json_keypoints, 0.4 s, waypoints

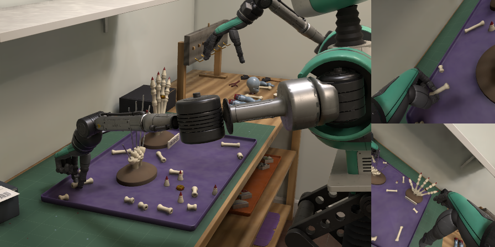R 461 -301 299, 0 0 -100, 100 0 0, 96, tips 15 -12 123, 21 106 124, 4 106 125, -13 107 122, -28 104 102. L 720 176 21, 0 0 -100, -88 47 0, 1, tips 15 -35 125, 16 -59 127, 6 -44 75, -10 -40 66, -21 -39 60. Base. Camera -6 1385 644, 31 -90 -31, -94 -34 3
{"right": {"points": [460.7, -300.8, 418.8, 402.7, -300.7, 298.8, 518.7, -300.7, 298.8], "thumb": [15.0, -12.0, 123.1], "index": [21.1, 105.7, 124.2], "middle": [4.0, 106.3, 125.3], "ring": [-12.5, 106.7, 121.6], "little": [-28.1, 104.4, 102.2]}, "left": {"points": [720.0, 176.0, 140.7, 711.2, 180.7, 20.7, 729.6, 170.8, 20.7], "thumb": [14.9, -35.2, 124.6], "index": [15.5, -58.7, 126.6], "middle": [6.2, -43.5, 74.5], "ring": [-9.7, -40.1, 66.4], "little": [-20.9, -39.0, 59.8]}, "base": [0.0, 0.0, 0.000]}

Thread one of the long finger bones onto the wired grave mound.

{"right": {"points": [460.9, -300.5, 418.2, 402.8, -300.5, 298.3, 518.8, -300.5, 298.1]}, "left": {"points": [719.9, 177.0, 137.4, 710.5, 182.0, 17.4, 728.5, 172.3, 17.3], "thumb": [15.9, -43.2, 121.6], "index": [17.1, -49.8, 123.2], "middle": [6.2, -43.7, 70.5], "ring": [-9.7, -40.0, 62.3], "little": [-20.1, -39.1, 55.7]}, "base": [0.7, -0.6, -0.001]}
